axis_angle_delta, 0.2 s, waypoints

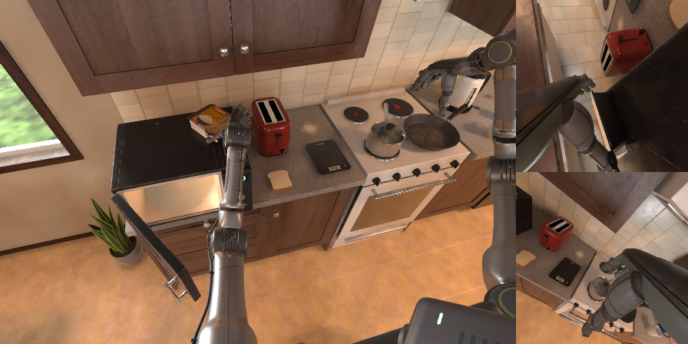R 688 -497 1436, 0 0 -100, 100 0 0, 114, tips 18 -13 147, 25 124 148, 5 125 149, -15 125 145, -33 123 122. L 946 126 1232, 67 52 -53, -59 81 4, 114, tips 18 40 128, 25 -151 128, 5 -152 129, -15 -153 125, -35 -145 104. Camera 118 207 1952, 62 -16 -77, -25 -97 0

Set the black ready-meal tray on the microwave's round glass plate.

right position: 0.0 0.0 0.0; rotation: -0.37 -0.93 0.01 0.1
left position: 0.7 0.8 0.5; rotation: -0.65 0.70 -0.30 4.0; thumb: 0.0 0.0 0.0; index: 0.0 0.0 0.0; middle: 0.0 0.0 -0.1; ring: 0.0 0.0 0.0; little: 0.0 -0.2 -0.2
